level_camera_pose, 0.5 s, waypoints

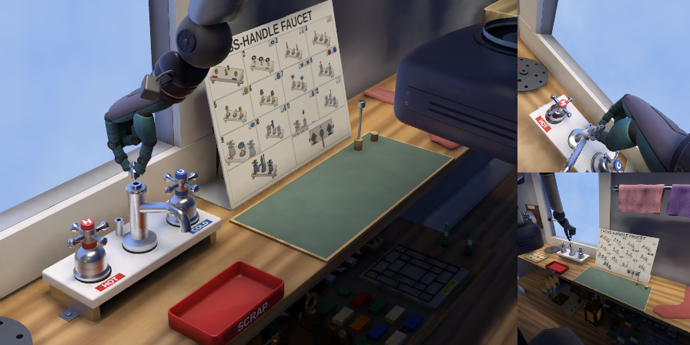R -181 539 1044, 0 100 0, -93 0 38, 0, tips 16 37 124, 16 59 125, 7 45 63, -10 42 56, -22 42 51. Base. Camera 734, 1 47 88, 100 -1 0
R455635511500600500407500538000t500500500i500500500m500500500r500500500l500500500 B500500500

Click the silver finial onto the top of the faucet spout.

R455635511499600500407499537000t501511497i502488496m500500501r501500500l501499501 B500501500
